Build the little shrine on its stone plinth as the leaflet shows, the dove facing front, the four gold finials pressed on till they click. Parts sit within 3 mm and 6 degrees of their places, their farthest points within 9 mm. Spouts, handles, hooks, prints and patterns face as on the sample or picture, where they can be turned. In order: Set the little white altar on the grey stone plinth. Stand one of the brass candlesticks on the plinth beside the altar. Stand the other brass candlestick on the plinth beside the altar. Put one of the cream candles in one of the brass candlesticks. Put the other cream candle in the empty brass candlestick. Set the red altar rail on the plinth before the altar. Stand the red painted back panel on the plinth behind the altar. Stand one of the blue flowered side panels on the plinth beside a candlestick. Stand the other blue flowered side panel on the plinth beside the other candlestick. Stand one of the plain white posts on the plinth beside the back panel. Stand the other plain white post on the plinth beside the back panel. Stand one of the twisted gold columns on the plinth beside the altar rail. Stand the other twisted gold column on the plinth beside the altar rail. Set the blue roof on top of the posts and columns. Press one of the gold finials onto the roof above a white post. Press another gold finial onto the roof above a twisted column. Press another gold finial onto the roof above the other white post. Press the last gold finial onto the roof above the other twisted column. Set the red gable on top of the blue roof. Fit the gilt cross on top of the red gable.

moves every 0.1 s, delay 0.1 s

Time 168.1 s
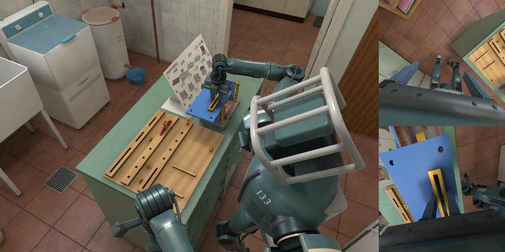C549 R535721486499600499587500451024e608679470 L480682309500600500496500600110e520638246

R525499548
R524500546e503502498
R522502541
R517505533
R512506523
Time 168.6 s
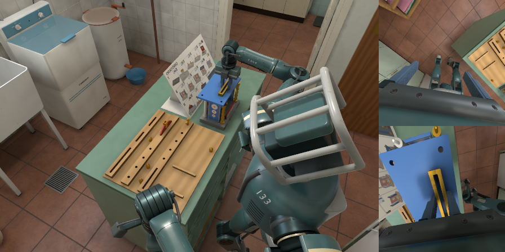C549 R548721509499600499587500451024e609679468 L480682309500600500496500600110e520638246

R508506516
R505506510
R503506506
R501505503
R500504501
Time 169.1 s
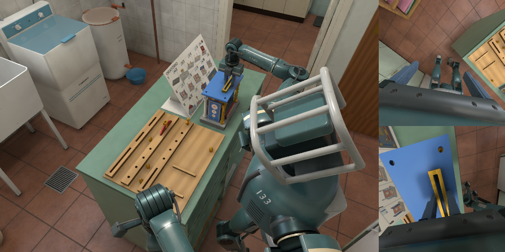C549 R552725516499600499587500451024e609679469 L480682309500600500496500600110e520638246

hold
R500501500
hold
hold
hold
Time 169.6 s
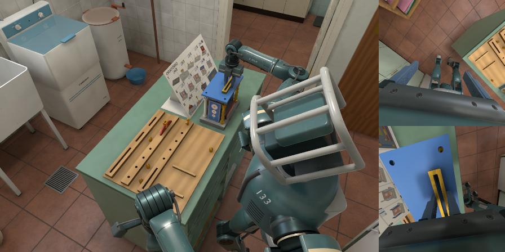C549 R552726516499600499587500451024e609679469 L480682309500600500496500600110e520638246

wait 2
R500501500
R500502499
R500503499
R500504500
R500505500
R500505500
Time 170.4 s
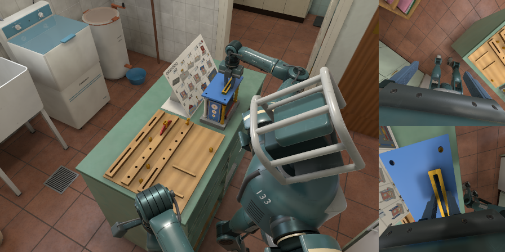C549 R552728516499600499587500451024e609680468 L480682309500600500496500600110e520638246

R500504500e500505501
R500504500
R500504500
R500504500
R500504499
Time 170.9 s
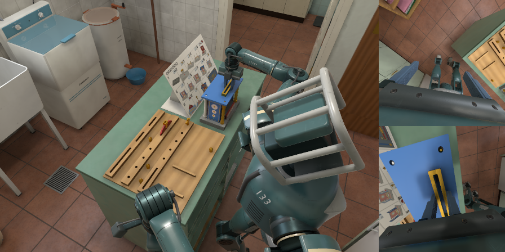C549 R552731516499600499587500451024e609681468 L480682309500600500496500600110e520638246

R500505499
R500504500
R500504500
R500503500
hold
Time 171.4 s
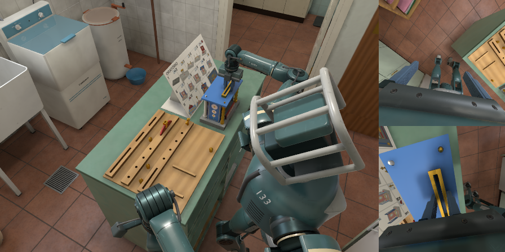C549 R552733516499600499587501451024e609681468 L480682309500600500496500600110e520638247

hold
R500501500
R500500500500500500513
hold
hold
hold
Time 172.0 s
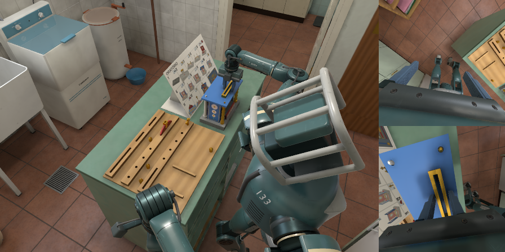C549 R552733516499600499587501451037e609681468 L480682309500600500496500600110e520638246

R500499500
R500493500
R499486498
R496481489
R491481477e504498497
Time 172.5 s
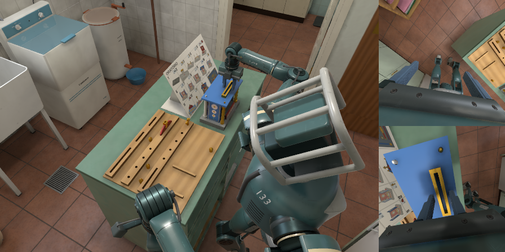C549 R551728514499600499587501451037e610680468 L480682309500600500496500600110e520638246

R486489464e504501497
R482499454e506504496
R481507450
R482513450
R483519452e499502501
